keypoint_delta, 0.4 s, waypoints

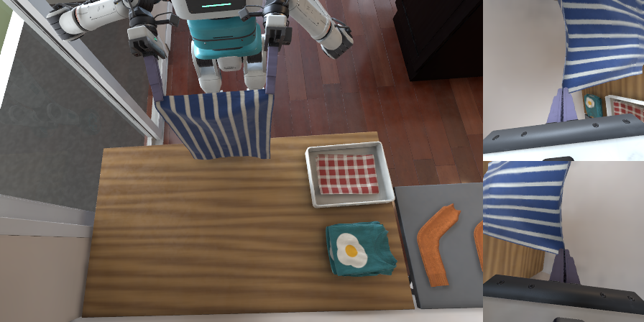R -272 620 386, 16 40 -90, 2 -92 -40, 2. L 35 618 395, -9 40 -91, -2 91 40, 2. Base. Camera 1899, -7 95 30, 100 7 0

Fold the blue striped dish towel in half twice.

R500500500500504502500496498 L500500500500504502500496498
